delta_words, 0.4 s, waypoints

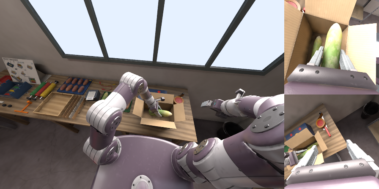R 403 484 263, 14 89 44, 88 9 -47, 94. L 145 719 358, 53 83 -16, -14 -10 -98, 52. Base. Head 8 53. Camera 906, 0 80 61, 100 0 0

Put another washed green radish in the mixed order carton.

R right 0 tipaway 0 L down 99 near 5 tipleft 1 close 10 B500500500
